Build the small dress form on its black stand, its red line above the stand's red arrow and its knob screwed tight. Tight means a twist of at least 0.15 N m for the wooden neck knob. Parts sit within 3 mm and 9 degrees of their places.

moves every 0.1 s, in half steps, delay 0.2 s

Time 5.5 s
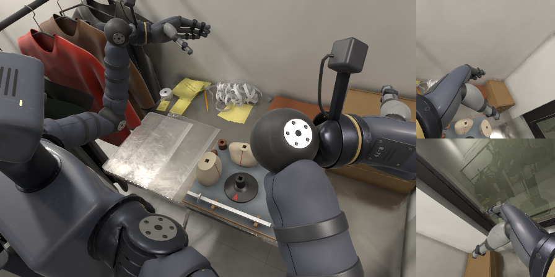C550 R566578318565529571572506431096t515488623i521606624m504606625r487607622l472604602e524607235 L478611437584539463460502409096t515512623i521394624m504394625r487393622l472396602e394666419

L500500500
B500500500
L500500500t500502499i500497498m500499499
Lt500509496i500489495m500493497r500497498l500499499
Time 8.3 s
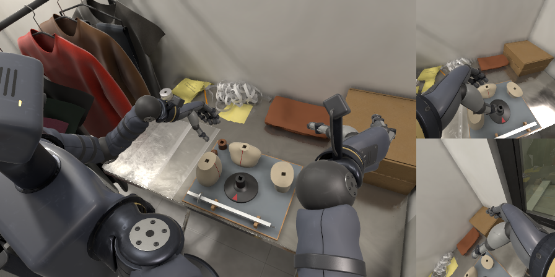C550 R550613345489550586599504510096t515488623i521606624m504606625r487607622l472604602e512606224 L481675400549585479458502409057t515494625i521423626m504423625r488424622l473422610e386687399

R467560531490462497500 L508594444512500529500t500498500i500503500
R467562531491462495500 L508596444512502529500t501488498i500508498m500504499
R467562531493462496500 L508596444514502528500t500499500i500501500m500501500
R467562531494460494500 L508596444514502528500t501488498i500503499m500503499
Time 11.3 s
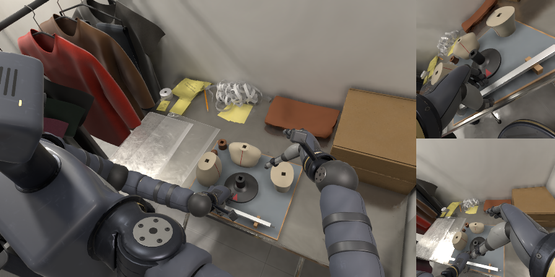C550 R527653364438567541555500584096t515488623i521606624m504606625r487607622l472604602e532619245 L483745371500600499455499411039t515480624i521426625m504426626r488426622l473423610e396694378

Lt500495500i500505500m500506500r500505500l500503500
Lt500496500i500505500m500506500r500505500l500504500
Lt500496500i500505500m500506500r500505500
Lt500496500i500505500m500506500r500505500l500504500
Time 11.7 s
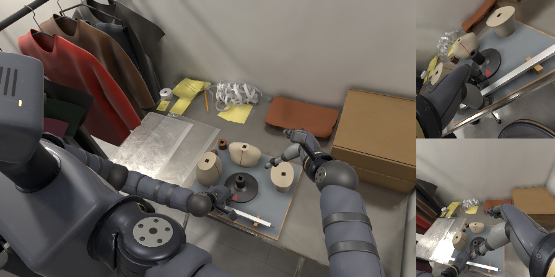C550 R527653364438567541555500584096t515488623i521606624m504606625r487607622l472604602e532619245 L483745371500600499455499411025t515474624i521433625m504434626r488433622l473427610e396694378

Lt500495500i500505500m500506500r500505500l500505500
Li500505500m500506500r500505500l500505500
Lt500495500i500505500m500506500r500505500l500506500
Lt499500500i500505500r500505500l500506500
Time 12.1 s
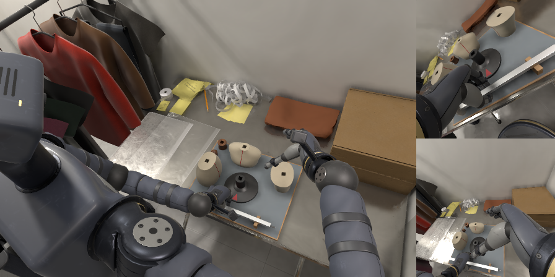C550 R527653364438567541555500584096t515488623i521606624m504606625r487607622l472604602e532619245 L483745371500600499455499411013t515469625i521440625m504442626r488440622l472434610e396694378

Lt500501500i500505500m500501499r500505500l500506500
Li500506500r500505500l500506500
Lt500496499i500501500m500503499r500507500l500508500
Lt501487497i500504498m500505499r500502499l500508500
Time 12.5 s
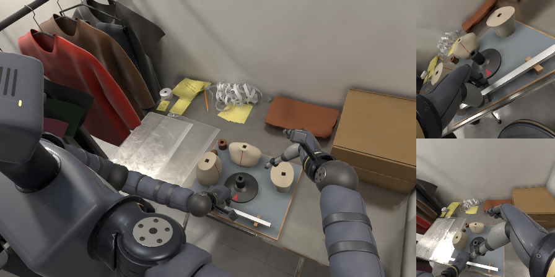C550 R527653364438567541555500584096t515488623i521606624m504606625r487607622l472604602e532619245 L483745371500600499455499411012t515471625i521444626m504443626r487444622l472440610e396694378

Lt502478493i499508496m500507498r501504498
Lt502473490i499511495m500507496r501505498
L498494499m501508496r501505498l501502499
L498484499t502475491i500512495l501503499
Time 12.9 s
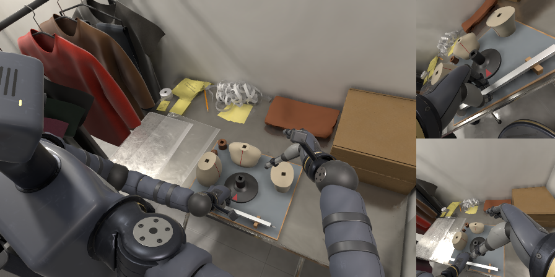C550 R527653364438567541555500584096t515488623i521606624m504606625r487607622l472604602e532619245 L483745371500600499455499411009t515468625i521444625m504445626r487445622l472447610e396694378

L500468500499498496500
L500454500498500493500t502476491m500509496
L499448502494500485500
L500444506490500478500
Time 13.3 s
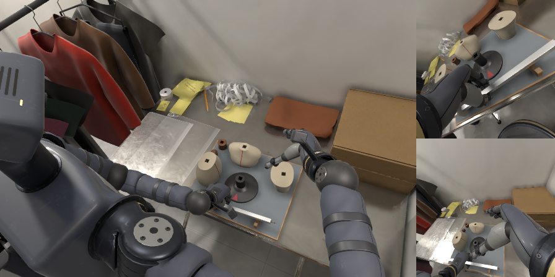C550 R527653364438567541555500584096t515488623i521606624m504606625r487607622l472604602e532619245 L483740371502600499455500411008t516468625i522444625m504445626r488446622l473450609e395694379

L501444511487500470500e462502527
L502446513483500467500e457500528
L504450514483500467500e455500523
L506450515484500465500e456500519
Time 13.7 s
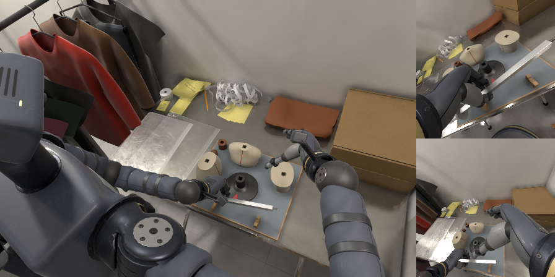C550 R527653364438567541555500584096t515488623i521606624m504606625r487607622l472604602e532619245 L484728372522597490455501411008t517468625i522444625m503445626r488447621l473450609e387695384

L506450515484500465500e456500519
L507450517484500465500t499476491r500502499
L509450518484500465500
L507452517484502465500
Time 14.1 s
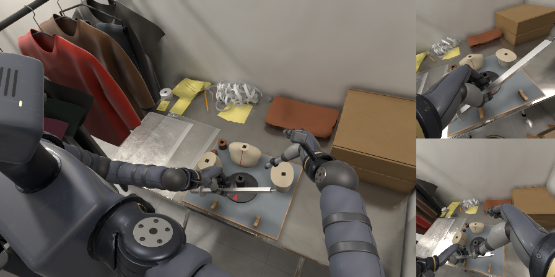C550 R527653364438567541555500584096t515488623i521606624m504606625r487607622l472604602e532619245 L487717375545587479455501411008t517468625i522444625m503445626r488447621l473450609e378695387

L507452517484502465500
L508454520485500463500e463496509
L510456520484500465500e468496506
L510456522484500465500e472496503
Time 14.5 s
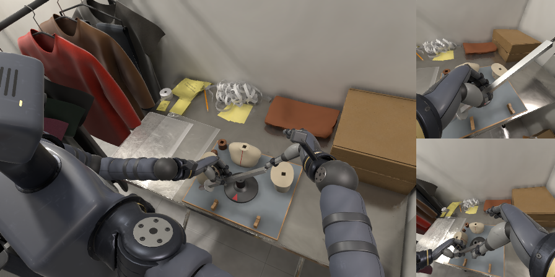C550 R527653364438567541555500584096t515488623i521606624m504606625r487607622l472604602e532619245 L489706378565569469455502411008t516468625i522444625m503445626r487446622l473450609e370694389

L511458525484500465500
L512462527484500465500
L513464530485502463500
L515466532485502463500
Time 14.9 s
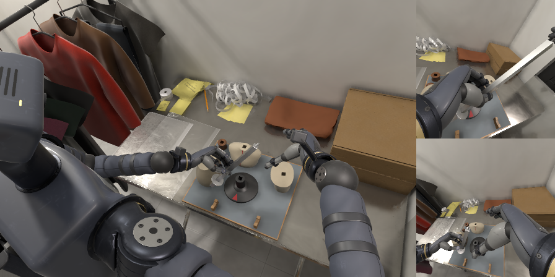C550 R527653364438567541555500584096t515488623i521606624m504606625r487607622l472604602e532619245 L492697383580546462455503411008t516468625i522444625m503445626r487446622l473450609e365694389

L516472535484500465500
L518476535484500465500
L517486533486500466500
L514496528487502470500
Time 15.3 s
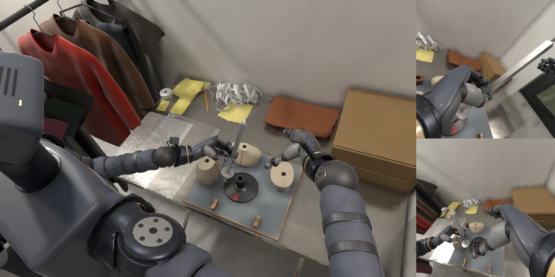C550 R527653364438567541555500584096t515488623i521606624m504606625r487607622l472604602e532619245 L496690390588520457455504411008t516468625i522444625m503445626r487446622l473450609e364695386

L510504520490502478500
L504506512494500485500t498476491i498513495m501509496
L501504504
L500500500499498497500
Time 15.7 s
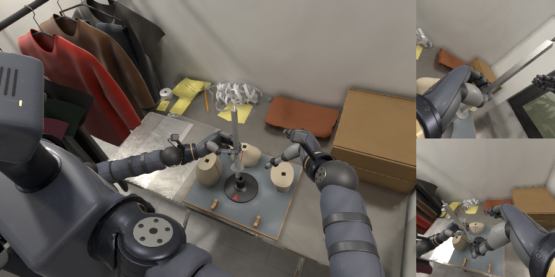C550 R527653364438567541555500584096t515488623i521606624m504606625r487607622l472604602e532619245 L499689395589501455455505411008t516468625i522444625m503445626r487446622l473450609e367697381

hold
L500500500500500500500
hold
L500502500503500499500
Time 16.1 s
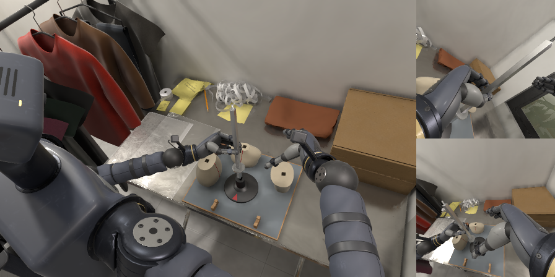C550 R527653364438567541555500584096t515488623i521606624m504606625r487607622l472604602e532619245 L499689395590500456456505410008t515468625i520444625m504445626r487446622l473450609e367697380

L499506497504500499500
L499514496506502500500
L501520496506502500500
L501522498
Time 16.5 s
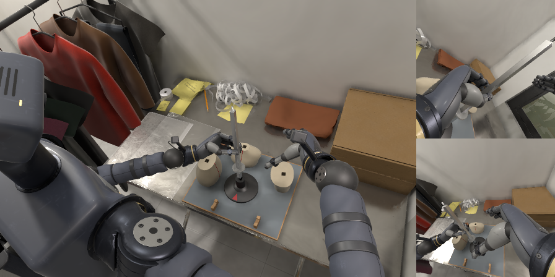C550 R527653364438567541555500584096t515488623i521606624m504606625r487607622l472604602e532619245 L499691395589501455455508411008t515468625i520444625m504445626r487446622l473450609e367698379

L501524498502500501500
L499528497
L498534499
L500536500
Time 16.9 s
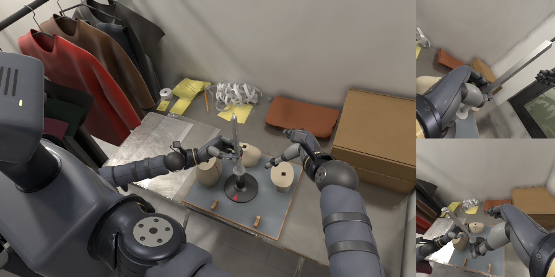C550 R527653364438567541555500584096t515488623i521606624m504606625r487607622l472604602e532619245 L499697394589502455455510411008t515468625i520444625m504445626r487446622l473450609e368698377

L500536500
L500530500
L499524502
L500516500m501510495
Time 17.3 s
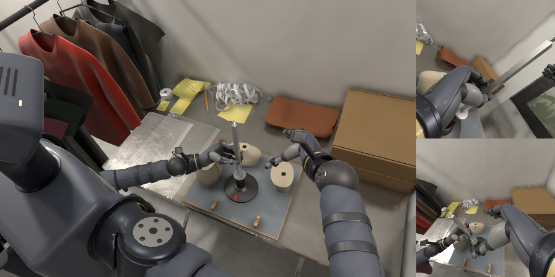C550 R527653364438567541555500584096t515488623i521606624m504606625r487607622l472604602e532619245 L499704394589502455455510411008t515468625i520444625m504445626r487446622l473450609e369699375

L498508499
hold
hold
L500504500
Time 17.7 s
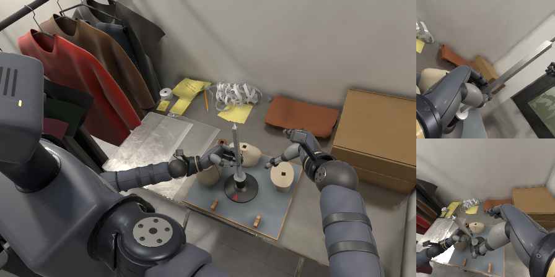C550 R527653364438567541555500584096t515488623i521606624m504606625r487607622l472604602e532619245 L499706394589502455455510411008t515468625i520444625m504445626r487446622l473450609e370699374

hold
Lt498482494i500510496m501508496r500502499
Lt499494499i500503499m500503499r500501500
Lt500501500i500499500m500499500r500499500l500499500
Lt500502500i500498500m500498500r500497500l500497500
Lt499503500i500497500m500496500r500496500l500496500
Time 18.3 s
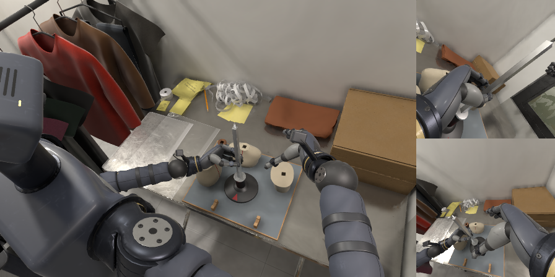C550 R527653364438567541555500584096t515488623i521606624m504606625r487607622l472604602e532619245 L499706394589502455455510411011t516470625i521443626m504444626r487446622l473449609e370699374

Lt499503500i500496500m500496500r500495500l500495500
Lt499510499i500488500m500487499r500488500l499485500
Lt500516499i500481500m500481499r501484500l500476501
Lt500516500i500480500m500479500r500480500l499478501
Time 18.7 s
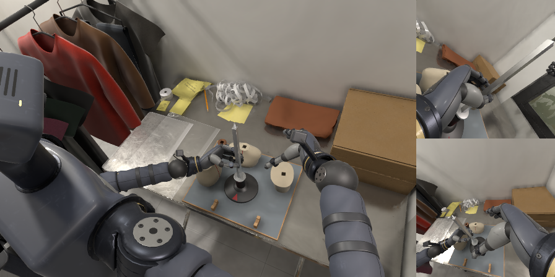C550 R527653364438567541555500584096t515488623i521606624m504606625r487607622l472604602e532619245 L499707394589502455455510411020t515474625i521438626m504439626r487440622l473443609e370699374

Lt500510500m500486500r500485500l499484500
Lm500493500r500490500l500490499
hold
hold
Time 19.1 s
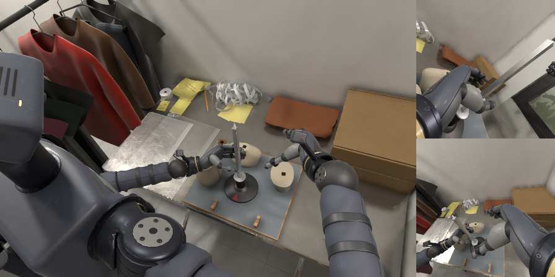C550 R527653364438567541555500584096t515488623i521606624m504606625r487607622l472604602e532619245 L499707394589502455455510411055t515488625i521418626m504418625r487419622l472418610e370699374

Lr500499500
L497500501
L487498506
L472496514
L452492524
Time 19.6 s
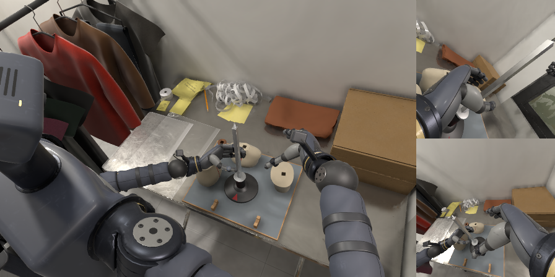C550 R527653364438567541555500584096t515488623i521606624m504606625r487607622l472604602e532619245 L498706395589502455455510411056t515489624i521418626m504418625r488417622l472415609e369699375

L440488529
L448490525
L465494516
L485496508
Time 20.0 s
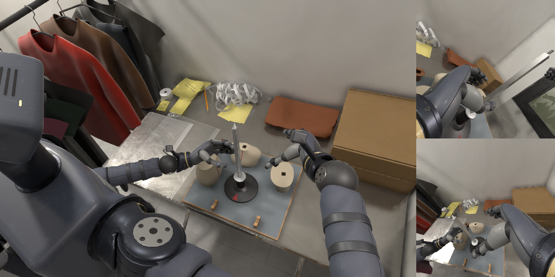C550 R527653364438567541555500584096t515488623i521606624m504606625r487607622l472604602e532619245 L487705400589502455455510411056t515489624i521418626m504418625r488417622l472415609e359697379

hold
hold
hold
L494498504499498504500t500504500i500496500m500496500r500496500l500496500
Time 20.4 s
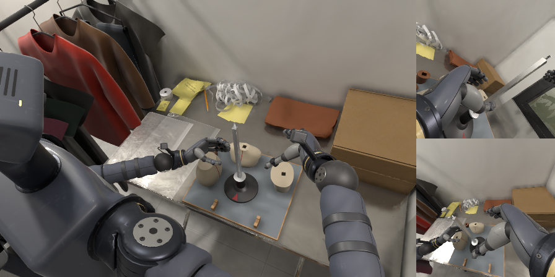C550 R527653364438567541555500584096t515488623i521606624m504606625r487607622l472604602e532619245 L486704401589502455455510411056t515489624i521418626m504418625r488417622l472415609e357696380

L491492510497494510500t500512500i500487500m500487500r500487500l500489498
L486484518497488516500t500520500i500480500m500480500r500480500l500484494
L483478526497484522500t500524496i500475495m500475497r500479497l500480490
L481472534495482528500t501522492i500478491m500476492r500479494l499479487e475480538
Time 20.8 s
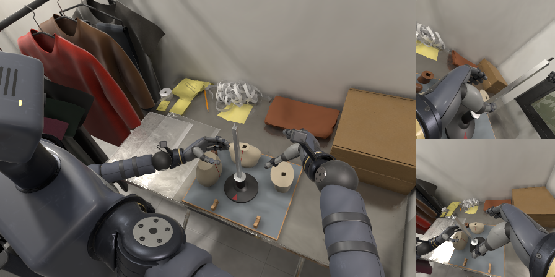C550 R527653364438567541555500584096t515488623i521606624m504606625r487607622l472604602e532619245 L484703403591507459459505409079t515500625i521405626m504406626r488406622l472405607e354695380

L482466536494482530500t500516491i500483491m500485493r500486494e481476553
L482464541494480530500m500491495r500488495
L484466535496480532500i500496497r500494497
R500500500 L480470529498478531500
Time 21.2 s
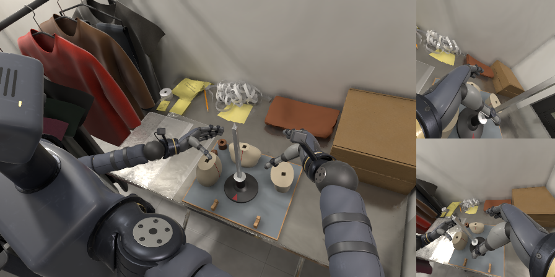C550 R527653364438567541555500584096t515488623i521606624m504606625r487607622l472604602e532619245 L480697412592525471472494404096t515523616i521381617m504383619r488384616l471385594e350691389

L474478523499478529500t500501500
L467494510500476527500
L465508497501474528500
L466524482503472524500e514520465
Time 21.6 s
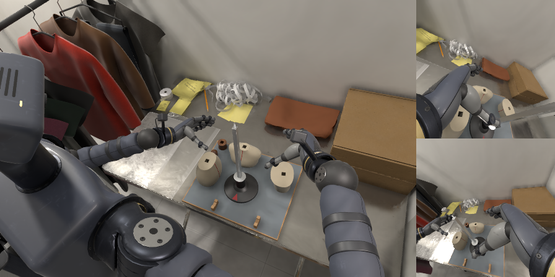C550 R527653364438567541555500584096t515488623i521606624m504606625r487607622l472604602e532619245 L474693417588545486490489401096t515524616i521382617m504382618r487381614l471385594e352690392

L469534473503470522500
L471540467504468520500
L473542466505468516500
L475544467504466514500
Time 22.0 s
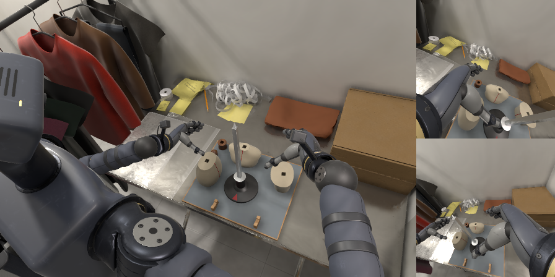C550 R527653364438567541555500584096t515488623i521606624m504606625r487607622l472604602e532619245 L467700413581559505513491401096t515525616i521382617m504382618r487381614l471385594e355695382

L477546467504464512500e524520432
L481548468506464508500
L482548471506464506500
L484548472503464503500
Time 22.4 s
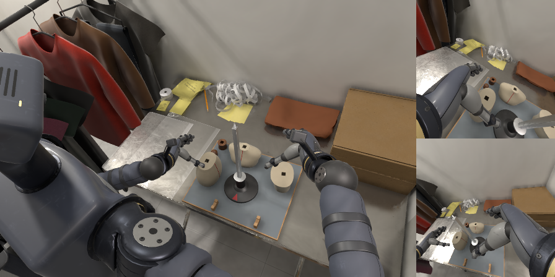C550 R527653364438567541555500584096t515488623i521606624m504606625r487607622l472604602e532619245 L462709407571565528538497408096t515525616i521382617m504382618r487381614l471385594e360699368

L487546475504464501500
L492546480502466501500
L494542485502470501500e534502467
L498532493501476498500
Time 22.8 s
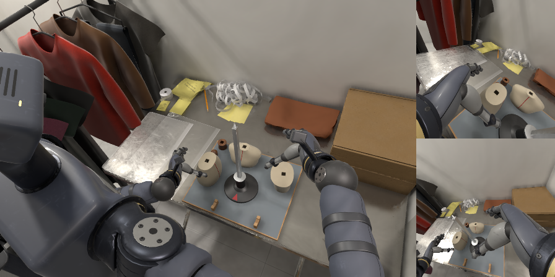C550 R527653364438567541555500584096t515488623i521606624m504606625r487607622l472604602e532619245 L458719402560565547561500421096t515525616i521382617m504382618r487381614l471385594e366701355

L501522498501486498500
L500512500500494500500
hold
hold
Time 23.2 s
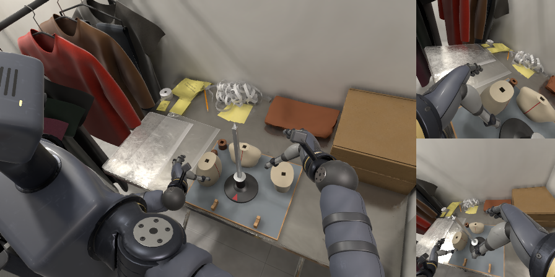C550 R527653364438567541555500584096t515488623i521606624m504606625r487607622l472604602e532619245 L458724402555564554570500429096t515525616i521382617m504382618r487381614l471385594e370701352

hold
L508508509
L517518518
L527530528498500499500
L533538534
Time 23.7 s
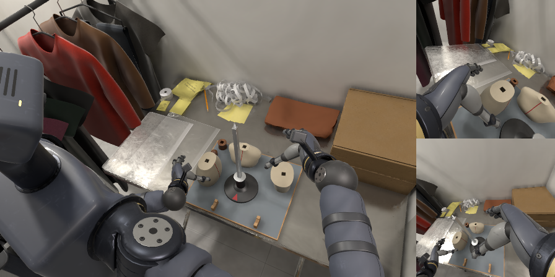C550 R527653364438567541555500584096t515488623i521606624m504606625r487607622l472604602e532619245 L459725403555564554570500429096t515525616i521382617m504382618r487381614l471385594e372701353

L533538534
L527532528
L517522518
L510512509
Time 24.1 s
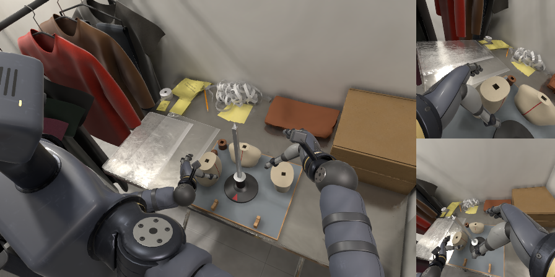C550 R527653364438567541555500584096t515488623i521606624m504606625r487607622l472604602e532619245 L466733410555564554570500429096t515525616i521382617m504382618r487381614l471385594e379701356

L503504503
hold
hold
Lt500495503i500506503m500505503r500505503l500505504
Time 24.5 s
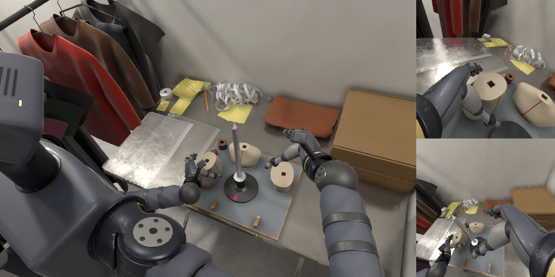C550 R527653364438567541555500584096t515488623i521606624m504606625r487607622l472604602e532619245 L468735412555564554570500429096t515525616i521382617m504382618r487381614l471385594e381701357

hold
Li500505503m500505503r500505503l500505504
Lt500497501i500503502m500504503r500504503l500505503
Li500502502m500504503r500504503l500505503
Lt500499501i500503503m500505503r500504503l500505503
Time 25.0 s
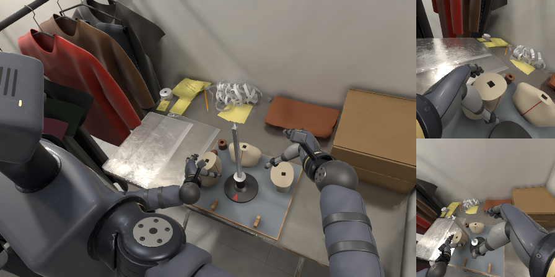C550 R527653364438567541555500584096t515488623i521606624m504606625r487607622l472604602e532619245 L468735412555564554570500429096t515520619i521388620m504387621r488387618l472391599e381701357

Lt500499501i500504502m500505502r500506503l500504503
Lt500496503i500507504m500505502r500506502
Lt500494503i500507503m500505501r500506501
Lt500494503i501504502m500504501r500505500l500502501
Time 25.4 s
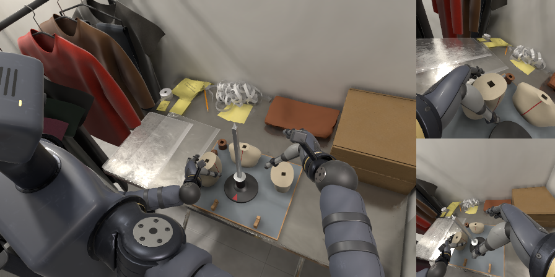C550 R527653364438567541555500584096t515488623i521606624m504606625r487607622l472604602e532619245 L468735411555564554570500429096t515517621i521394624m504394625r488394622l472396603e381701357

Lt500493502m500505500r500505500
Lt500495502i500504501m500505500r500505500
Lt501500500i500505500m500505500r500505500
Lm500505500r500505500l500499500
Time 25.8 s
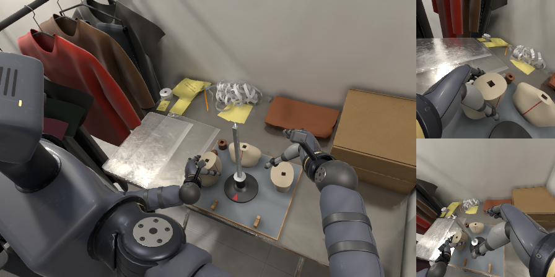C550 R527653364438567541555500584096t515488623i521606624m504606625r487607622l472604602e532619245 L468735411555564554570500429096t515511623i521397625m504399625r488400622l472398603e381701357

Li500504500m501500500r500505500
Li500505500m500499500r500505500l500496498
Lt499500500i500506500r500501500
Lr500499500
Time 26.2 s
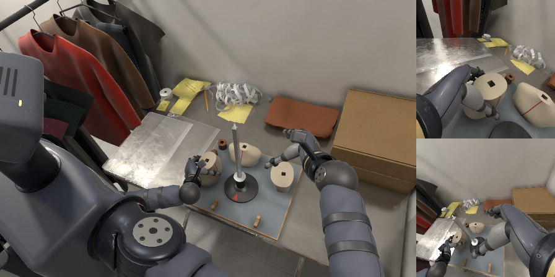C550 R527653364438567541555500584096t515488623i521606624m504606625r487607622l472604602e532619245 L468735412555564554570500429095t516512623i521404625m504400625r488405621l472396603e381701357

Lt500493502i500503501m500502500r500501500l500501500
Lt501475504i500510501m500507500r500503500l500502501
Lt502460504i499519501m500512500r500505500
Lt502459501i499524500m500511500r500507500l500499499
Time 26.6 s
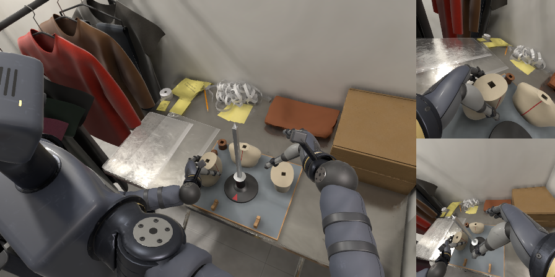C550 R527653364438567541555500584096t515488623i521606624m504606625r487607622l472604602e532619245 L468735411555564554570500429089t515508624i521406626m504402625r488406621l472396602e381701357

L499498502t501461500i499530498m500515499r500509501
L499490502
L499474502500502500500e495500509
L502454501500508500500t500463500r501508500e487502513
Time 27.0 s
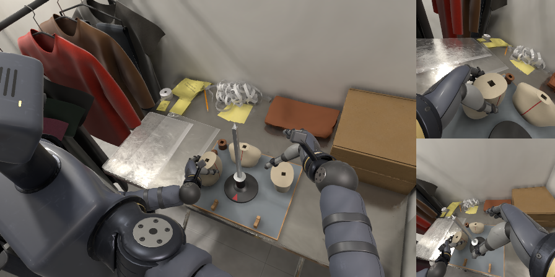C550 R527653364438567541555500584096t515488623i521606624m504606625r487607622l472604602e532619245 L468735412555564554570500429080t516501626i521406626m503404625r487406622l472395601e381701357

L504436501500516500500e480502517
L506420500500526500500e472500522
L508408501500532500500e470498532
L511402504503536499500e474498540
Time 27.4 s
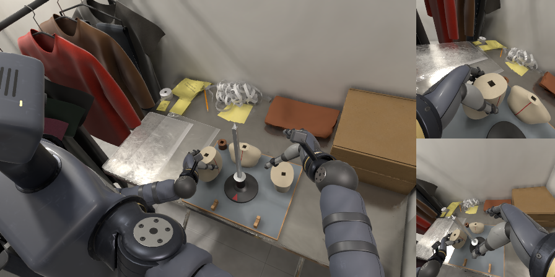C550 R527653364438567541555500584096t515488623i521606624m504606625r487607622l472604602e532619245 L469719411561565545559500419081t516501626i521407626m503404625r487406622l472395601e376701360

L513398506503538499500e481496546
L512396508500538500500e488488570
L512396508500538500500e494480589
L512398508500538500500e502478585
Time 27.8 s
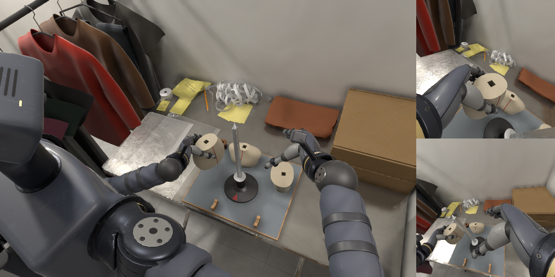C550 R527653364438567541555500584096t515488623i521606624m504606625r487607622l472604602e532619245 L472701412571564529538500408081t516501626i521407626m503404625r487406622l472395601e372700371

L511398510500536500500t499463499e512476573
L514394509500536500500e521474570
L515394507502538501500e528468570
L515396507502538501500e532462569
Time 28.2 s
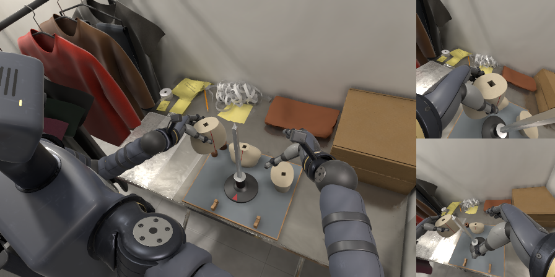C550 R527653364438567541555500584096t515488623i521606624m504606625r487607622l472604602e532619245 L475676413576565506508500400080t515501626i521407626m503404625r487406622l472395601e375694388

L517398506500538500500e537458567
L520398502498538499500e544452565
L522402497498538499500e550448560
L528404492500538500500e554446553
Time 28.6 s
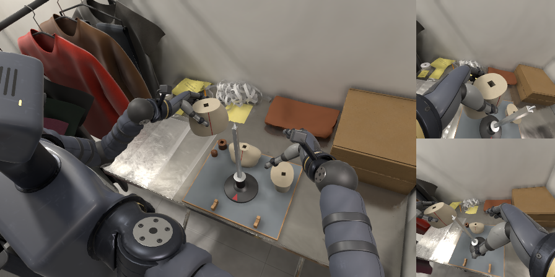C550 R527653364438567541555500584096t515488623i521606624m504606625r487607622l472604602e532619245 L478657413575565488484500401080t515501626i521407626m503404625r487406622l472395601e383685402

L535414484500538500500e554444547
L542424474500538500500e544434552
L548442463498536499500t500464500i499530497m501515499e537440542
L553462454498536499500e532448531
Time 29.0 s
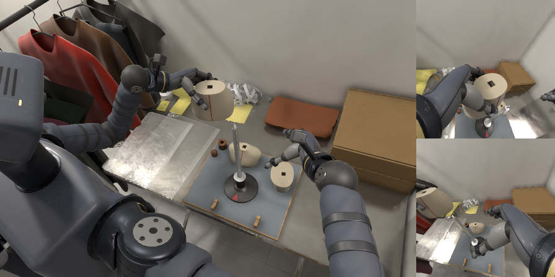C550 R527653364438567541555500584096t515488623i521606624m504606625r487607622l472604602e532619245 L487637408567565465454500411080t515501626i521407626m503404625r487406622l472395601e394673413

L554486450499536497500e523464520
L551508454501534498500e507474517
L539520464500528500500e498482512
L524522478498520499500e497496503
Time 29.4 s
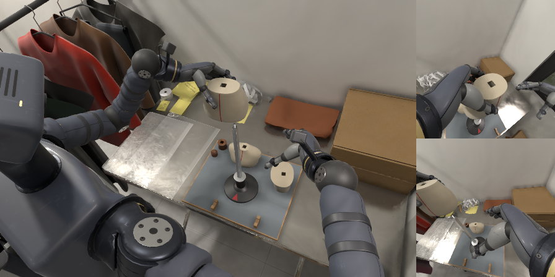C550 R527653364438567541555500584096t515488623i521606624m504606625r487607622l472604602e532619245 L496635398558565450435500424080t515501625i521407625m504405625r487407622l472395601e399664419

L510516489498510499500
L502508494500504500500
Lt500464500r501509500
hold
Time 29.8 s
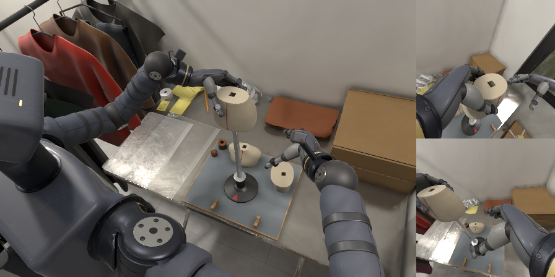C550 R527653364438567541555500584096t515488623i521606624m504606625r487607622l472604602e532619245 L499638395553564444428500431080t515501625i521407625m504405625r487407622l472395601e399663419

hold
L498502499501498498500
L496506499501496498500
L494514498501494498500
L494520498501492498500
